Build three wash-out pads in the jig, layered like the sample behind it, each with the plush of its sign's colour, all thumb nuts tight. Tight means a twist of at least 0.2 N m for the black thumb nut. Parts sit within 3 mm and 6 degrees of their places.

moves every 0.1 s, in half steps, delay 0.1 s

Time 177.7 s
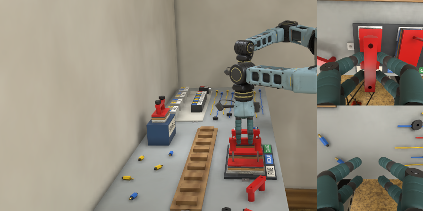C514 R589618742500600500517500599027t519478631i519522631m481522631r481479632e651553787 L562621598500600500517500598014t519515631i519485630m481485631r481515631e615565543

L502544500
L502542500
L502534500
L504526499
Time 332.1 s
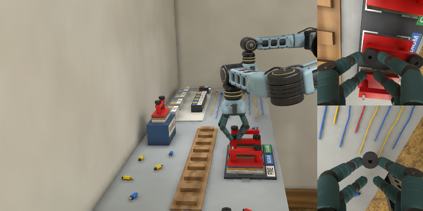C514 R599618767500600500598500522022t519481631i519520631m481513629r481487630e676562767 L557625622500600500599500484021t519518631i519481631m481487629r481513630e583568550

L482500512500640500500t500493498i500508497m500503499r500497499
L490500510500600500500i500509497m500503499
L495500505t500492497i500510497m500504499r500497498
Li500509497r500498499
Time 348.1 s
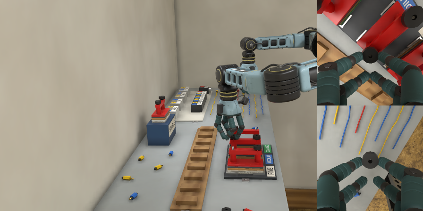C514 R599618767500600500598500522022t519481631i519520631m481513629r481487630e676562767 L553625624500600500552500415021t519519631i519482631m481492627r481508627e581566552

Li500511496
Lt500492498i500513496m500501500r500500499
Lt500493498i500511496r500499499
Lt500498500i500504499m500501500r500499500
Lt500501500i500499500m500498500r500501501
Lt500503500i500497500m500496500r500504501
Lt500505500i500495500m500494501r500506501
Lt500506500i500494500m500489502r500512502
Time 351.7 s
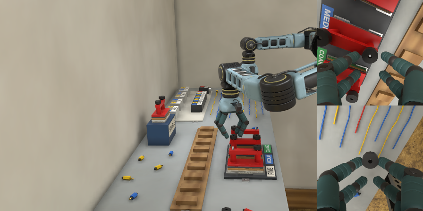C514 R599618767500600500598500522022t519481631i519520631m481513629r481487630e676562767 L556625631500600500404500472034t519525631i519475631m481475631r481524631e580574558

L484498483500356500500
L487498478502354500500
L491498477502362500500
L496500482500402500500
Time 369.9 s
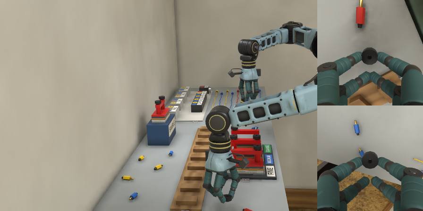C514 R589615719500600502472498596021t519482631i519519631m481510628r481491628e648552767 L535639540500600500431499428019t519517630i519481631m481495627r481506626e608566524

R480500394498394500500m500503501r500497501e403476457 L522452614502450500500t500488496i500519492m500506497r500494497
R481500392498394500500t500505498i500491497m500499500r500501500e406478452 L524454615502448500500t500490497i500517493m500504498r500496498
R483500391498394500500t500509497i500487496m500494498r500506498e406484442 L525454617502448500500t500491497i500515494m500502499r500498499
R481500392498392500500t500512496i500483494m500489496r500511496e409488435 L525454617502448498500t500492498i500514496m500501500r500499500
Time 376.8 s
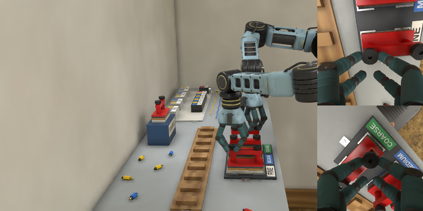C514 R577626647500600501547501412021t518482631i519519631m481512629r481488629e598546717 L551626595500600500592500462022t519519631i519481631m481486630r481514630e595563533

R500498510500550500500i499490497 Lt500491497i500513496m500508497r500492497
Lt500492497i500512496m500505498r500495498
Rt500503500i499494499m500503501r500497501 Lt500493499i500511497m500501500r500499500
Ri499494498 Lt500494499i500510497m500498501r500502501
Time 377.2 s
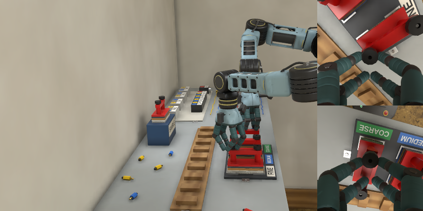C514 R577625649500600501506501400020t518482631i519519631m481510629r481490629e598545718 L549626596500600500568500427020t519518631i519481631m481492628r481508628e594563534

Ri499496499m500502501r500498501 L502498502t500496499i500507498
R502498502t500501499i500498499m500499499r500501499 L502496502t500499499i500502499m500499500r500501500
R502496502t500499499i500501500m500499499r500501499 L502494502t500501500i500499500
R502494502t500497499i500503499m500501499r500499499 L502492502t500503500i500497500m500498500r500502500
R504492501498494500500t500495500i500505500m500505500r500496500 L504490501500494500500t500505500i500495500m500496500r500504500
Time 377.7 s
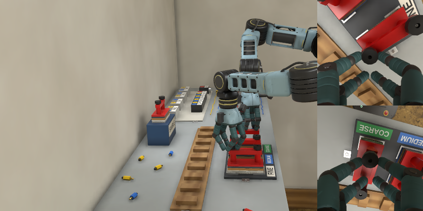C514 R577625649500600501506501400023t518481631i519519631m481512629r481489629e598544718 L549625596500600500568500427023t519519631i519480631m481491628r481509628e594563534

R507494494500454500500t500494500i500506500m500511501r500490501 L510492498500454500500t500507500i500494500m500489502r500511502
R507496486500410500500t500497500i500503500m500510502r500489502 L515496495500410500500t500504500i500497500m500488502r500512502
R512500479500376500500m500508502r500491502 L519498494500376500500m500489502r500511502
R514500479500364500500m500505501 L522500495500364500500
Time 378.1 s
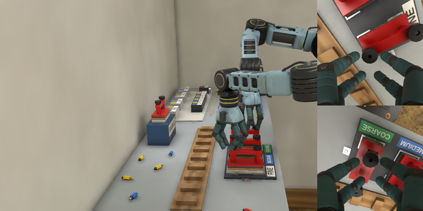C514 R577624648500600501528501404033t518475631i519524631m481519630r481482629e598545718 L550624596500600500583500444034t519525631i519475632m481483629r481517629e595563534

R519500484500362500500r500497501 L524498499500362500500m500496501r500504501e509496492
R522500489500362500500 L526498505498362500500
R527498492500362500500m500501500 L524498509498362500500r500502501
R528498496500362500500r500499500 L521498514500360500500
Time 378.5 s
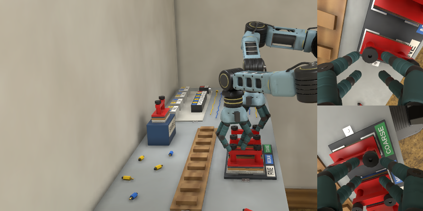C514 R580624645500600500589501455033t518475631i519524631m481524631r481477631e597547716 L554624595500600500598500522034t519525631i519475632m481477631r481523631e597562532

R527500503502362500500 L518500517500360502500m500499500
R526500507502362500500 L514500519500360502500
R525500511502362500500 L511500522500360500500e488500511
R522498516500362498500 L507498523500362500500
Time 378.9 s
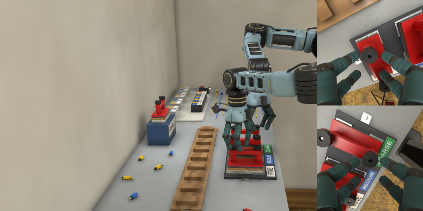C514 R584624645500600501594500535033t518475631i519524631m481524631r481476631e597549717 L557624597500600500549500587034t519525631i519475632m481476631r481525631e596563532

R519498521500362498500 L503498524500362500500
R515500523500362498500 L499498523500362500500
R510500527500360500500e509498523 L492498522500360500500
R506500527500360500500 L488498519500360500500e481500518
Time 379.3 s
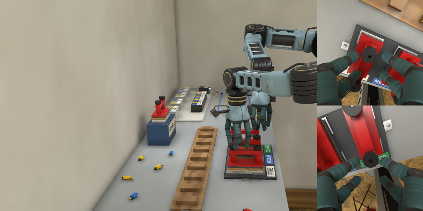C514 R587624647500600500538500593033t518475631i519524631m481524631r481476631e598550720 L557624601500600500469500595034t519525631i519475632m481475631r481525631e594564535

R499498527500362500500 L485500515500360500500
R495498526500362500500 L482498512500360502500
R490498522502362500500 L481498508500360500500
R486500519502360500500 L480498504498362500500
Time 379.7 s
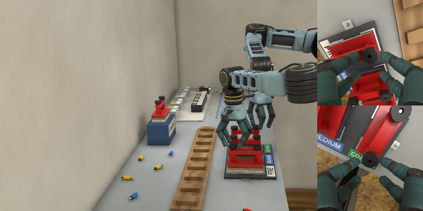C514 R587624652500600500457500590033t518475631i519524631m481524631r481476631e600550725 L554624604500600500409500541034t519525631i519475632m481475631r481525631e592564537

R481500516502362500500 L481498498500362500500
R478500513500362500500e501506504 L482500493500362500500
R477500507500362500500e501500504 L483498489500360502500
R478498501500360500500 L487498486498360500500
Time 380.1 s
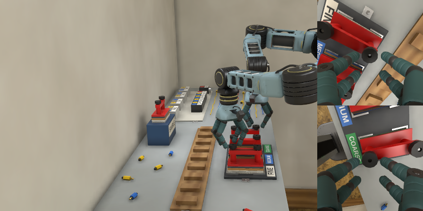C514 R584624655500600501404500529033t518475631i519524631m481524631r481476631e600551727 L551624604500600500408500460034t519525631i519475632m481475631r481525631e590565538

R479500496500360500500 L490500484498362500500
R480498492502362500500 L494500481500362500500
R483500487502362500500 L498498480500362502500
R486498482500368500500 L502498479500368502500e510496490
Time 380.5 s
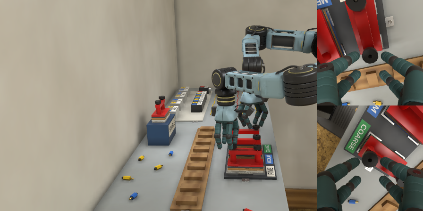C514 R580624654500600500414500449033t518475631i519524631m481524631r481476631e600552726 L548624601500600500468500405034t519525631i519475632m481475631r481525631e591566538

R491498488500406500500 L503498485500406500500
hold
hold
R502500502500498500500
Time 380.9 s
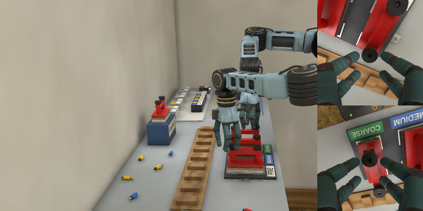C514 R577624652500600501459500409033t518475631i519524631m481524631r481476631e599552723 L548624598500600500528500404034t519525631i519475632m481475631r481525631e593565536

hold
hold
Rt500504500i500496500m500496500r500505500 L504500501t500495500i500506500m500505500r500495500
R504500501498500500500
Rt500504500i500496500m500496500 Lt500494500i500506500r500494500
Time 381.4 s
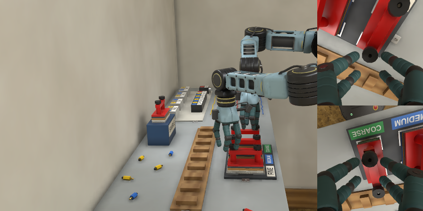C514 R577624652500600501460501408032t518476631i519524631m481524631r481476631e599553723 L548624598500600500529500404033t519524631i519476631m481476631r481524631e593565536

R506502501t500504500i500496500m500496500r500504500 L502500502t500495500i500505500m500505500r500495500
Rt500502499i500496499m500496499r500504499 Lt500493498i500512496m500510497r500489497
R506502501500508500500t500512496i500482493m500482493r500518493 L503502504500506500500t500485493i500525488m500523490r500477489
R509500506500546500500t500521490i500468483m500469483r500532483 L502500510500546500500t500480490i500532483m500528485r500472484
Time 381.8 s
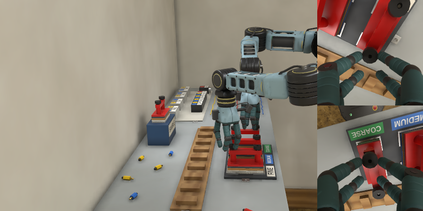C514 R578625652500600500460500408023t518481631i519520631m481519631r481482631e599553723 L548625598500600500529500404022t519519631i519481632m481482631r481517631e593565536

R513500514500590500500t500527486i500461476m500464477r500536476 L502500518500590500500t500485493i500525488m500516492r500484491
R518500517500624500500t500525488i500464478m500476485r500524484 L505498522498624500500t500485495i500524490m500509496r500491496
R522498516500636500500t501523489i500465480m500479487r500521486e507490513 L507498523498636502500i500523490m500508497r500492497
R523498512500640500500t501522491i500467482m500481489r500519489 L513498522500638500500e490496510
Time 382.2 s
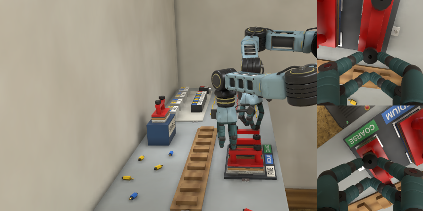C514 R579625653500600500426500433018t518483629i519518630m481505625r481495625e599553725 L548625600500600500487500401019t519518630i519482631m481494626r481505626e592566537

R524498505500640500500t501521491i500468483m500482490r500518489 L516500519500640500500t500486495i500522491m500508497r500492497e491492508
R525498501500640500500t500519492i500469484m500483491r500517490 L520500516500640500500t499487496i500520493m500506498r500494498
R524500497498638500500t500519492i500471486m500485492r500515491 L521500514500640500500t499489497i500517494m500503499r500497499
R521500494498638500500t500517493i500473487m500487493r500514493 L524498507500638500500t500491497i500515495m500501499r500499499
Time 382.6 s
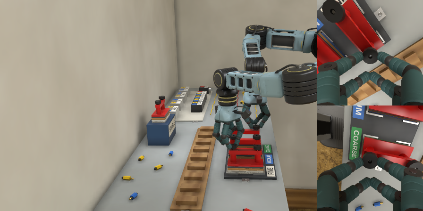C514 R583625654500600500400500509019t519483630i519518630m481505626r481495626e600551726 L550625603500600500418500443019t519518630i519482631m481494627r481506627e590565538

R520500488500640500500t500516494i500474489m500488494r500512494 L523500503500638500500t500492498i500512496m500499500r500501500
R515500485500640500500i500475489m500489494 L524500499500638500500t500494498i500509497m500497501r500503501
R513500483500640500500t500515495i500476490m500490495r500511495e492496481 L523500495500638500500t500495499i500507498m500496502r500505502
R508500482498640500500t500514495i500478490m500491495r500510495e494492481 L520500490500640500500m500496502
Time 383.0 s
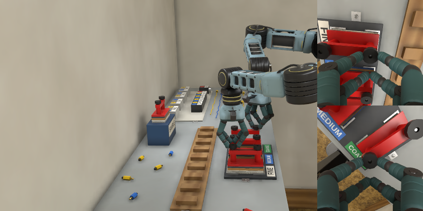C514 R586625652500600500440500580019t519482630i519518630m481506626r481495627e600551725 L554625604500600500402500522020t519519631i519482631m481492627r481507627e591565538

R504500481498640500500t500513495i500479491m500492496r500508496 L518500488500640500500i500508498m500498501r500502501
R500500480500640500500t500513495i500481492m500494497r500507496 L515500485498640498500t500494498
R494500481500638500500t500512496i500482493m500495498r500506497 L510500481498638498500
R490500484500638500500i500483493r500505497 L506500480498638498500t499495499i500508498m500499500r500501500
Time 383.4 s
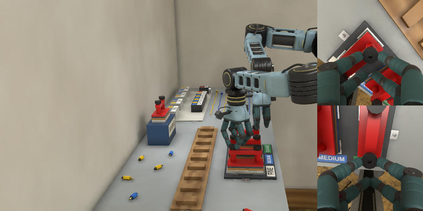C514 R587625649500600500519500598019t519482630i519517630m481506626r481494627e598550722 L557625602499600500451500587021t519519631i519482631m481489629r481511629e594564535

R487500486498640500500i500483494m500495498r500505498 L502500479500638500500e514492487
R483500489498640500500t500511497 L498500480500640500500e514492487
R480500492498640500500 L494500481500640500500e509490492
R479500496500640500500t500510497i500484494m500496498r500504498 L490500484500640498500m500499500
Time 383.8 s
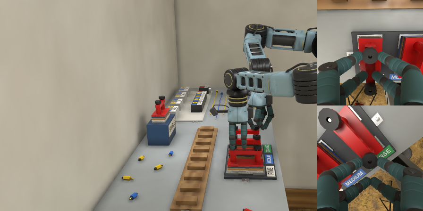C514 R585625645500600500585500552020t518482630i519518631m481506627r481494627e597549718 L557625598499600500531500595021t518518631i519481632m481488629r481511629e596563533

R480500502500640500500i500485494m500497499r500503498 L487500486500638498500t500496499i500507498m500498501r500501501
R481500506500638500500t500508497i500487495m500499499r500501499e501488494 L484500491500638498500i500506498r500502501
R482500512500638500500t500507498i501488496m500501500e502486500 L480500494500640500500t500497499m500498501
R485500515500638500500r500500501e503488504 L480500500500640500500
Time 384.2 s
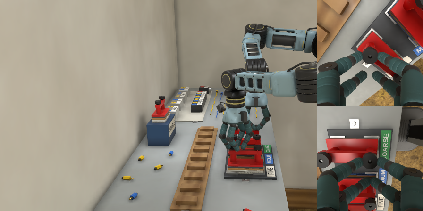C514 R581625645500600500596500472020t518482630i519518631m481507627r481494627e597549717 L555625595500600500591500542021t518518631i519481632m481487630r481512629e597563532

R488500519500640500500t500509497i500486495m500498499r500502499 L480500504500640500500i500505498m500498500r500502500
R490500520500640500500i500485495m500496499r500503499 L481500508498640500500t500496499i500507498m500500499r500500499
R494500522500632502500m500497499 L484500512498632500500t500494498i500509497m500503499r500497499
R499500516500592502500i500486495 L490500510498592502500t500492498i500513496m500507498r500493498
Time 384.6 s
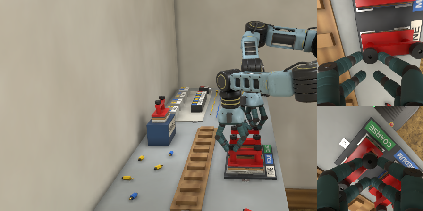C514 R578625647500600500544500410020t518482630i519518631m481507627r481494627e598547718 L551625595500600500592500460021t518519631i519481631m481486630r481514630e595563533

R502500510500548500500r500502499 L497500507500548502500t500489496i500517494m500510496r500490496
hold
Rt501508497i500487495m500499499 Lt500491497i500514495m500503498r500497498
Rt501508498m500499500 Lt500493498i500511497m500499501r500501501
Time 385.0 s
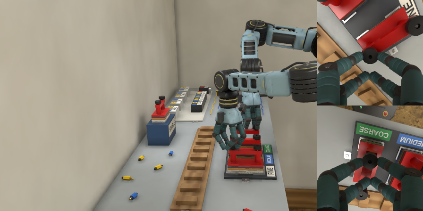C514 R578625649500600500505500400020t518482630i519518631m481507627r481493627e598546719 L549625596500600500568500427020t519518631i519482631m481493627r481506627e594563534

Rt500506499i500490497r500501500 Lt500495499i500508498m500498501r500502501
Rt500502500i500497499m500499500 L502498502t500498499i500503499m500500501r500500501
Rt499499500i500501500m500501500r500499500 Lt500501500i500499500m500500499r500500499
Rt500497500i500503500m500503500r500497500 Lt500503500i500497500m500498500r500502500
R502498502t500495500i500505500m500505500r500495500 Lt500505500i500495500m500495500r500505500
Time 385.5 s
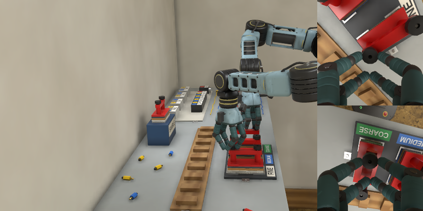C514 R578625649501600500505500400023t518481631i519520631m481508627r481493628e598546719 L549625596500600500568500427023t519519631i519480631m481492628r481507627e594563534

Rt500493500i500506500m500512502r500487502 Lt500507500i500494499m500489502r500512502
Rt500497500i500504500m500512503r500487503 Lt500504500i500496500m500488503r500513503
Ri500502500m500511503r500488503 Lm500489503r500512503
Rm500507502 Lm500492502r500508502
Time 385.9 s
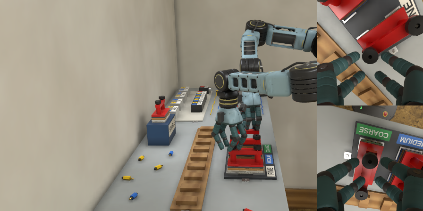C514 R578625649501600500505500400034t518475631i519525631m481518629r481482629e598546719 L549625596499600500568500427034t519525631i519475631m481482630r481518629e594563534

Rm500505501r500495501 L502496502t500499500
R504498499498492502500t501500500 L502496502500492500500
R505498493498454502500 L507496496500454500500
R507498486500410500500 L515498493500410500500r500501500e509498492
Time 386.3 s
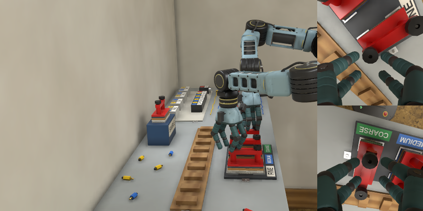C514 R578625649500600500507500400033t518476631i519525631m481524631r481476631e598546719 L549625596500600500570500429034t519525631i519475631m481476631r481523631e594563534

R511498483500376500500 L521498492500376500500m500499500e509496492
R515500483500364500500 L523498495500364500500e509496492
R518500486500362500500 L524498499500362500500e509502492
R520498490500362500500 L526498505500362500500e507504494
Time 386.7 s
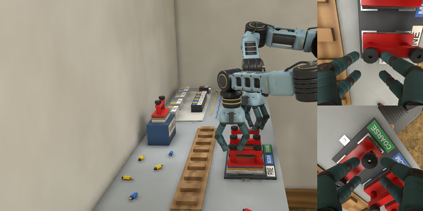C514 R579625646500600500570500429033t519476631i519525631m481524631r481476631e598547718 L552625595500600500600500491033t519524631i519475631m481476631r481524631e596562533

R523498493500362500500 L524500509500362500500e504504497
R524500499500360500500 L521500514500360500500e498498500
R525500503500360502500 L520500516500360500500
R524500507500360500500 L514498519500360500500
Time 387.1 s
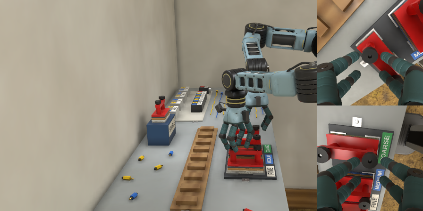C514 R583625645500600500600500504033t519476631i519525631m481524631r481476631e597548717 L556625596500600500574500568033t519524631i519475631m481475631r481524631e597563532

R521498512500362500500 L511498522500362500500
R519500514500362500500 L507500523500362500500
R516500519500362500500e506498517 L503498522500362502500
R512500520500362500500 L499498523500360502500
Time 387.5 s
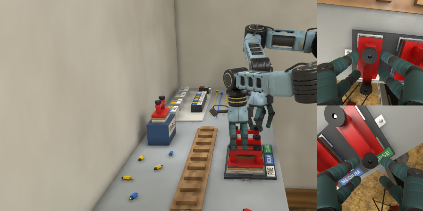C514 R586625647500600500564500577033t519476631i519525631m481524631r481476631e598550719 L557625600500600500500500600033t519524631i519475631m481475631r481524631e595563533

R509500523500362500500 L494498522500360500500
R505498523500360500500 L490500519500360500500
R501498524500360500500 L485498515500362500500e483500518
R497500523500360500500 L484498513500362502500
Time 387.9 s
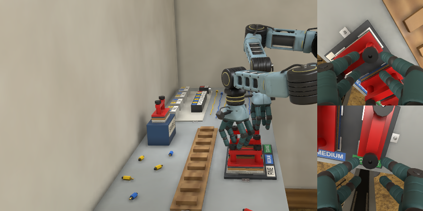C514 R587625650500600500486500599033t519476631i519525631m481524631r481476631e599550723 L556625603500600500426500567033t519524631i519475631m481475631r481524631e593565536

R490500520500362500500 L482498510500362502500
R487500517500362500500 L480500504500360500500
R482498514500362500500 L479500498500360500500
R482500510500360500500 L483498495500360500500
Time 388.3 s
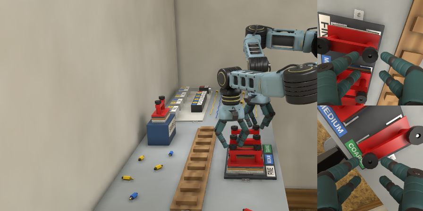C514 R585625653500600500418500557033t519476631i519525631m481524631r481476631e600551726 L552625604500600500401500490033t519524631i519475631m481475631r481524631e591565538

R481500506500360500500 L484498491500362502500e498500502
R482500500500360500500 L487498486500362500500e500498500
R481498496500362502500 L488498482500362500500e503494495
R482498492500362502500 L492498481500362500500
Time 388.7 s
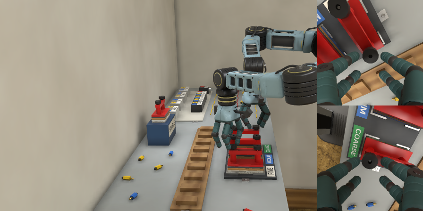C514 R581625654500600500403500477033t519476631i519525631m481524631r481476631e600552727 L549625602500600500440500420033t519524631i519475631m481475631r481524631e591565538

R485498489500360502500 L498498480500362502500
R489498486500368500500e494498483 L502498481500368500500
R494500489500406500500e495498487 L503500487500406500500
L503498493
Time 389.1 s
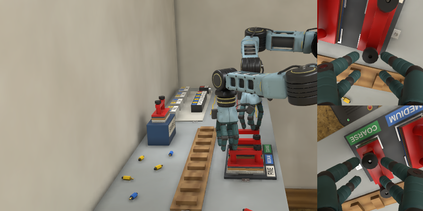C514 R578625652500600500449500414033t519476631i519525631m481524631r481476631e599553724 L548625599500600500517500401033t519524631i519475631m481475631r481524631e592565537

hold
hold
hold
hold
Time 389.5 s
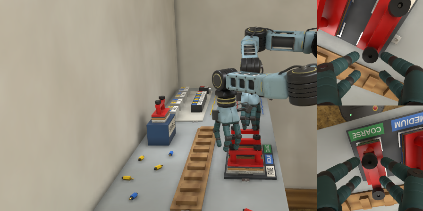C514 R578625651500600500460500408033t519476631i519525631m481524631r481476631e599553723 L548625598500600500529500404033t519524631i519475631m481475631r481524631e593565536

R502498502
Rt500505500i500495500m500496500r500504500 Lt500495500i500506499m500505500r500496500
L502500502
Rm500496500r500504500 Li500506500r500496500
R503500504t500504500i500495500m500496500r500504500 Lt500496500i500505500m500505500r500496500
Rt500502499i500497499m500497499r500503499 L502500502t500496498i500506498m500507498r500494498
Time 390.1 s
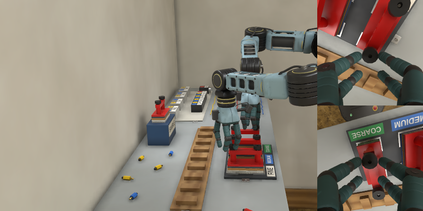C514 R578625651500600500460500408025t519480631i519521631m481521631r481479631e599553723 L548625598500600500528500404025t519520631i519479631m481479631r481521631e593565536

R500502502t500512496i500483494m500483494r500517494 L502502502t500485494i500523490m500522490r500478491
R503502505500524500500t500521490i500468483m500470484r500530484 L501502506500524500500t500475488i500536479m500534480r500466481
R508500511500568500500t500526486i500462476m500465478r500535478 L501500514500568500500t500474487i500538477m500532479r500467480
R513500516500608500500t500524488i500465479m500477485r500523485 L502500520500610500500t500474488m500522486r500477486
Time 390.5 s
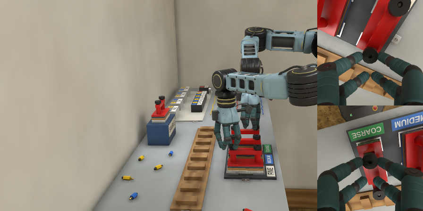C514 R578625652500600500457500410020t519482630i519518630m481508626r481492627e599553724 L548625598500600500526500403021t519518630i519481630m481495625r481506626e593565536

R518498517500632500500t500523490i500466482m500482490r500519490 L507500525500632500500t500476489i500536480m500520488r500480488
R521498514500638500500t500521491i500468483m500483491r500517491 L511498524500638502500t500478491i500534482m500518490r500482490
R522498510500640500500t500520492i500469485m500484492r500516492 L515498521500638500500t500479491i500532483m500517490r500483490e490492510
R524500505500638500500t500519493i500471486m500486493r500514493 L518500519500638500500t500480492i500531484m500516491r500484491
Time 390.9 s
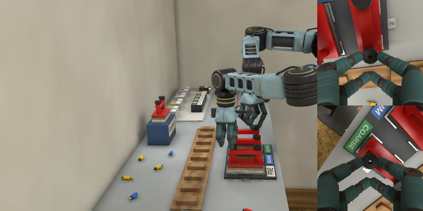C514 R580625654500600500409500458019t519483630i519518630m481505626r481495626e600552726 L548625601500600500457500410019t519518630i519482630m481495626r481506626e591566538

R525500501500638500500t500518494i500474488m500488494r500512494e500492498 L521500514498638500500t499481492i500529486m500514492r500486492
R523500495500640500500t500516494i500476489m500490495r500510495e499490496 L523500512500640500500t499482493i500527487m500513493r500487493
R523500491500640500500t500514495i500479492m500493497r500507497 L524500505500640500500i500526488m500512494r500488494
R520500488500640500500t500512496i500483493m500496498r500504498 L525500501500640500500t500483494m500511494
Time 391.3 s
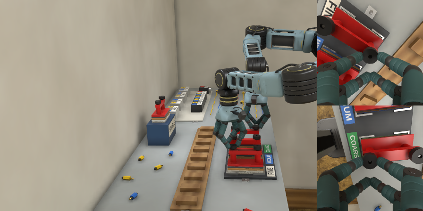C514 R584625654500600500408500539019t519482631i519517630m481506626r481495627e600551726 L551625604500600500404500471020t519518630i519482630m481495626r481506626e590564539

R515500485500638500500t500510497i500485495m500499500r500501500 L524500497500638500500r500489494
R511500483500640500500t500508497i500487495m500501500r500499500 L523500493500638500500t500484494i500525489m500510495
R508500480500640500500t500507498i500489497m500502501r500498501 L520500488500638500500i500524489r500490495
R502500481500640500500i500491497m500503501r500497501 L518500486500638500500t500485495i500523491m500508496r500491496
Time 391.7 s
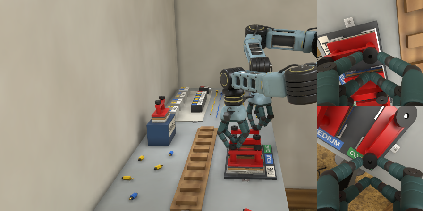C514 R587625651500600500466500594020t519482631i519518631m481507627r481493627e599551724 L555625604500600500414500551020t519518630i519482630m481495626r481506626e592565537

R498500480500638500500i500490497m500501501r500499501e493494477 L513500483500640500500t500486495i500522491r500492496e515490485
R494500483500638502500i500489496 L508500482500640500500m500507496
R490500484500640502500m500499499r500501499 L504500479500640500500t500487496i500521492m500506497r500493497
R487502486500640500500m500499499r500501499 L500500480500638500500r500494497
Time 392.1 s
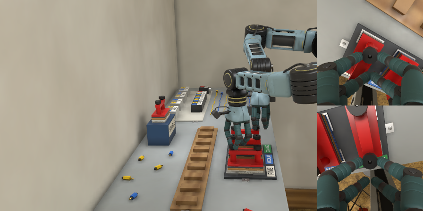C514 R586625647500600500547500588020t519482631i519518631m481509628r481491628e598550720 L557625601500600500480500598020t519518630i519481631m481495626r481506627e595563534

R483500489498640500500i500490497m500501500r500500499 L494500481498638500500t499488496i500520492
R480500494498638500500r500499500 L490500484498638500500m500505498r500495497
R479500498500638502500t500509498i500488496m500499500r500501500 L487500484498640500500t499489496i500519493m500504498r500496498
R480500504500638500500t500509497i500487495m500498499r500502499 L483500489500640500500i500518493e500496500
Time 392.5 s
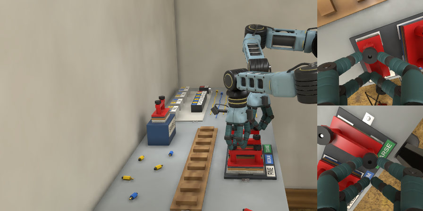C514 R583625645500600500597500524020t519482631i519518631m481509628r481492627e597550718 L556625597499600500558500581020t519518630i519481631m481494626r481507627e597563532

R481500508500640500500 L482500492500640500500t500490497m500503499r500497499e496494503
R482500512498640500500t500508498i500488496m500499500r500500501 L479500498500640500500e489492508
R485502515500640502500t500507498i500490497m500502501r500498501e503490505 L480500502498640500500r500496498
R488500519500638502500e504488507 L481500506498640500500
